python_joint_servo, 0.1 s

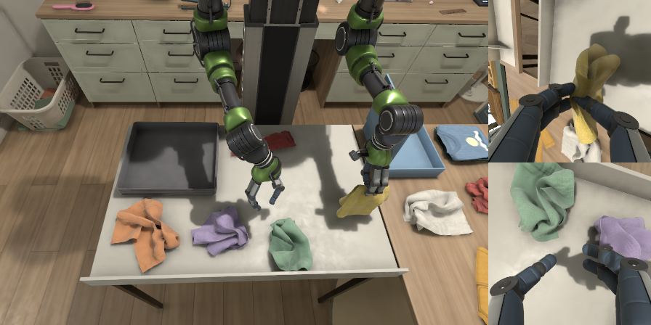R joints -15 -10 95 36 -68 67, 460 -75 90, 46 0 -89, 30 -94 16, 34, tips 0 -26 145, 12 25 146, -12 25 146. L joints 4 -13 109 2 -99 -2, 458 237 149, 61 0 -80, -79 -4 -61, 0, tips 0 14 144, 12 -1 147, -12 -2 145. Torso joints 801. Base. Camera 828 -177 868, -55 5 -83, 4 100 3
right.servo_j([-0.263, -0.178, 1.664, 0.621, -1.190, 1.178])
right.gripper.move(0.034)
right.move_thumb(0.000, -0.026, 0.145)
right.move_index(0.012, 0.025, 0.146)
right.move_middle(-0.012, 0.025, 0.146)
left.servo_j([0.063, -0.222, 1.908, 0.026, -1.732, -0.026])
left.gripper.move(0.000)
left.move_thumb(0.000, 0.014, 0.144)
left.move_index(0.012, -0.001, 0.147)
left.move_middle(-0.012, -0.002, 0.145)
torso.move(0.801)
base.move(0.000, 0.000, 0.000)

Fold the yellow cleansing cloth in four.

right.servo_j([-0.262, -0.177, 1.663, 0.621, -1.190, 1.178])
right.gripper.move(0.035)
right.move_index(0.012, 0.024, 0.146)
left.servo_j([0.053, -0.228, 1.906, -0.005, -1.715, -0.053])
left.move_thumb(0.000, 0.001, 0.139)
left.move_index(0.012, 0.011, 0.141)
left.move_middle(-0.012, 0.007, 0.141)
